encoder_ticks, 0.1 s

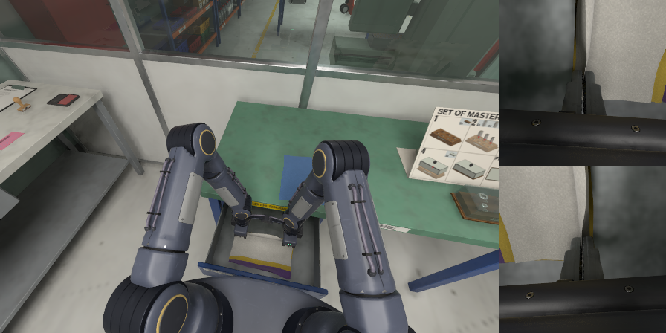R joints -21 74 -14 105 -39 9 -34, 395 -82 721, 0 0 -100, 100 -2 0, 2. L joints -5 72 0 105 -77 21 -10, 399 102 721, 0 0 -100, -100 2 0, 2. Torso joints 577. Base. Head 10 50. Camera 50 14 1586, 63 11 -77, 17 -98 0
1808,2896,1887,3238,1605,2153,1665,2,1991,2864,2050,3244,1174,2281,1935,2,577,0,0,2048,2162,2617

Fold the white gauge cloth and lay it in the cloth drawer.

1819,2896,1894,3232,1605,2155,1662,0,1995,2865,2053,3239,1178,2284,1927,0,577,0,0,2048,2161,2617
